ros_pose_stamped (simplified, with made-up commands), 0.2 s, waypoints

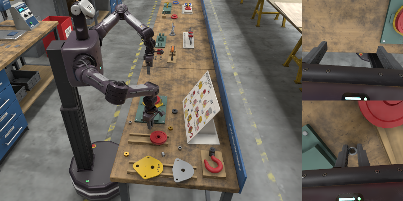R 431 -257 890, 0 0 -100, -56 -83 0, 18. L 459 229 1028, -1 0 -100, -23 -97 0, 110. Base. Camera 371 -1364 1920, 5 80 -60, 100 -7 -1
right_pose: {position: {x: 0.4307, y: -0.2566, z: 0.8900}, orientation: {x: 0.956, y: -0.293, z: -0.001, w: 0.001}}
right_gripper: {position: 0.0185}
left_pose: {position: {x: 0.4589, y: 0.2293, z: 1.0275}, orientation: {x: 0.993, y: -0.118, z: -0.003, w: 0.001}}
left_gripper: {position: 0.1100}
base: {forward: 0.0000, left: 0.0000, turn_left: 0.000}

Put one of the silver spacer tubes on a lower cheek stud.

right_pose: {position: {x: 0.4387, y: -0.2373, z: 0.9164}, orientation: {x: 0.956, y: -0.293, z: 0.000, w: 0.001}}
right_gripper: {position: 0.0076}
left_pose: {position: {x: 0.4587, y: 0.2293, z: 1.0276}, orientation: {x: 0.993, y: -0.118, z: -0.003, w: 0.001}}
base: {forward: 0.0000, left: -0.0001, turn_left: 0.000}
